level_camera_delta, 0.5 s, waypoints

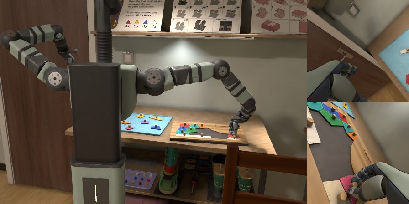R 447 551 1381, 1 100 0, -20 0 98, 7, tips 13 31 105, 20 52 105, 5 49 105, -9 34 53. L -478 247 1571, 0 100 0, -6 0 -100, 81, tips 13 10 103, 18 -89 104, 3 -89 105, -11 -90 102. Base. Camera 1364, 0 26 96, 100 -2 0

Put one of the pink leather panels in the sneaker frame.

R503501500500501500493t500503499i499499500m500499499r500500500 L500500500500500500500 B500500500
